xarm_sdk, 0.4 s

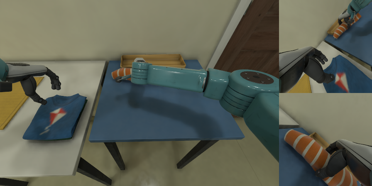R 711 13 32, 37 -1 -93, 93 -1 37, 57, tips 15 7 125, 21 79 126, 4 79 126. L 486 302 129, -1 0 -100, -99 14 1, 49, tips 15 -15 124, 21 -79 125, 4 -79 125. Base. Head 1 48. Camera 229 1 423, 67 1 -74, 2 -100 0
right.set_servo_cartesian([710.9, 13.2, 32.1, 158.2, 0.0, 89.1])
right.set_gripper_position(504)
right.move_thumb(14.8, 7.2, 124.7)
right.move_index(21.3, 79.1, 125.6)
right.move_middle(4.1, 79.2, 125.8)
left.set_servo_cartesian([485.9, 302.4, 128.7, 179.6, 0.0, -97.9])
left.set_gripper_position(436)
left.move_thumb(15.4, -14.7, 124.4)
left.move_index(21.2, -78.8, 125.3)
left.move_middle(4.0, -79.1, 125.4)
base.move(0.0, 0.0, 0.0)
head.move(1.0, 48.0)

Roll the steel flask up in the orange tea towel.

right.set_servo_cartesian([710.7, 13.2, 31.9, 158.3, 0.0, 89.1])
right.set_gripper_position(370)
right.move_thumb(15.8, 5.7, 124.6)
right.move_index(21.3, 71.1, 125.6)
right.move_middle(4.0, 70.5, 125.0)
left.set_servo_cartesian([486.1, 302.3, 128.4, 179.6, 0.0, -97.9])
left.set_gripper_position(440)
left.move_thumb(15.6, -14.4, 124.4)
left.move_index(21.1, -79.1, 125.4)
left.move_middle(4.0, -79.2, 125.4)
